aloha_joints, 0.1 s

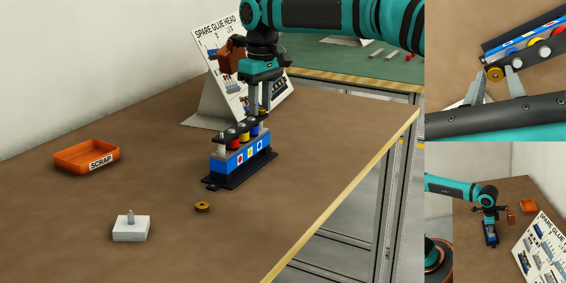R joints 40 -2 100 0 82 -14, 503 -371 122, 0 0 -100, 44 90 0, 34. Camera 205 878 573, 29 -87 -39, -95 -31 -1
[0.701, -0.034, 1.737, 0.005, 1.436, -0.246, 0.31]

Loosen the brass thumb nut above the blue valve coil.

[0.697, -0.032, 1.736, -0.004, 1.437, 0.373, 0.31]
